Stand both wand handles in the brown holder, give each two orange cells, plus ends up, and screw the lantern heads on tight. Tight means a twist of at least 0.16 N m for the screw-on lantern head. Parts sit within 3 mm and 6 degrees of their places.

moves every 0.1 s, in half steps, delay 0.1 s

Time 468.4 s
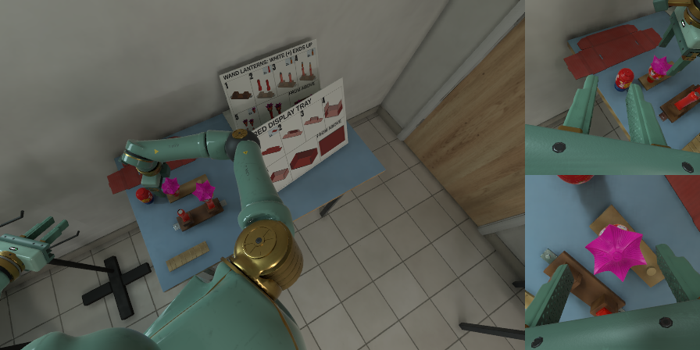C566 R421717339500600500502500600084e492650338 L370675295516554583598501481030e360652178

R508556504500502500500
R506552500
R504542499
R503532501
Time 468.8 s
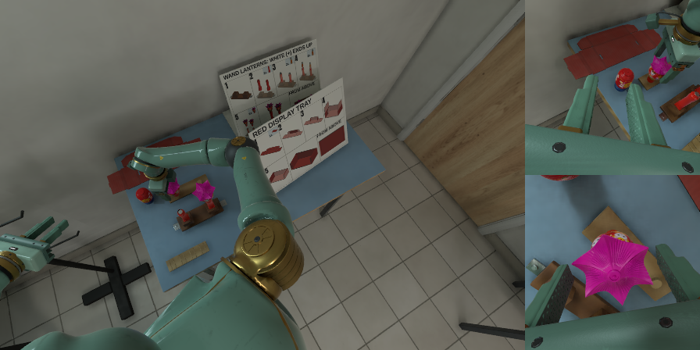C566 R422729340501600499503501600084e492656336 L370675295516554583598500481030e360652178

R503524501
R500514500
R499504498503500501460
R499500498502500499460
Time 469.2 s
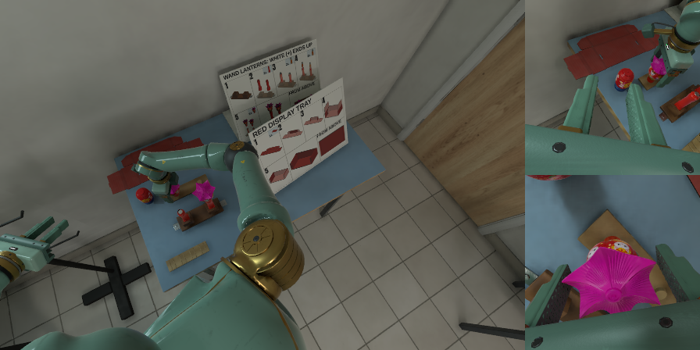C566 R422735340500600500503500600084e491658334 L370675295516554583598501481030e360652178

R502498499500500500460
R502500499500500500490
R502496499500500500490
R499476498500500500490
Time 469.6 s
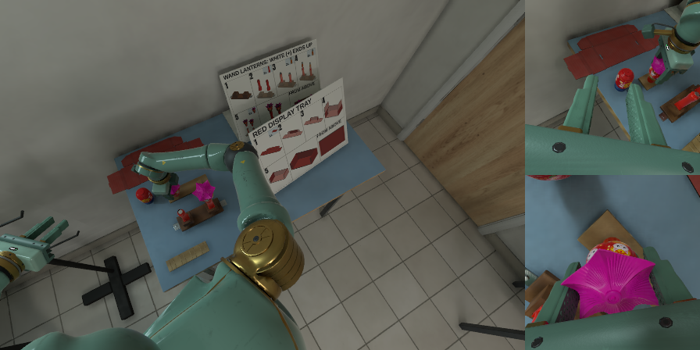C566 R422735340500600500503500600060e491658334 L370675295516554583598501480030e360652178

R501452497e512484511
R505426490
R510410484500494500500
R513410475497468499500
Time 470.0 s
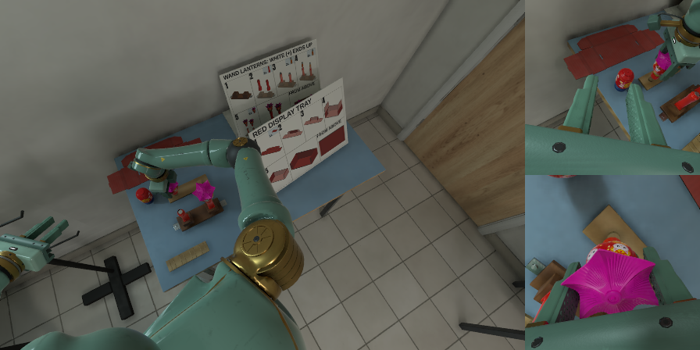C566 R423725339500600501503499600060e494655336 L370675295516554583598500480030e360652178

R515418468497438499500
R516434466497418499500
R519448467499410498500
R520458469499408496500
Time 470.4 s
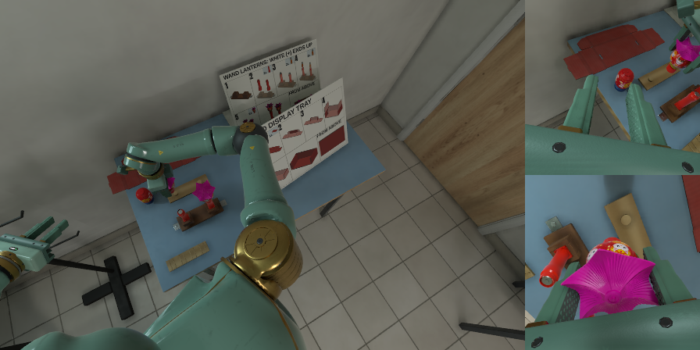C566 R426708333499600501464499593060e498644341 L370675295516554583598500480030e360652178

R518466469499408496500
R516472470497408499500
R516476470497408499500
R516482472497408499500
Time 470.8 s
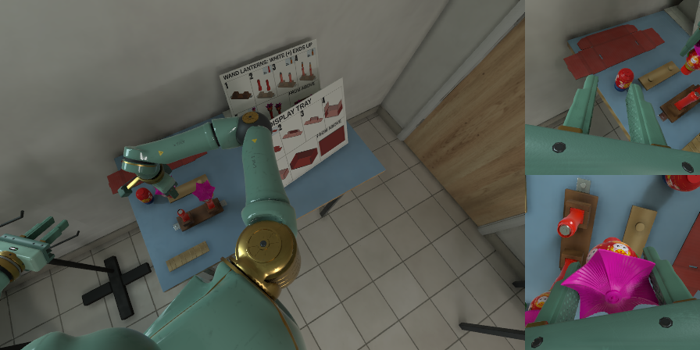C566 R430701327500600501413499550060e500637343 L370675295516554583598500480030e360652178

R516484472499408498500
R514488472499410498500e503486503
R514490472499410498500
R515494474499408498500
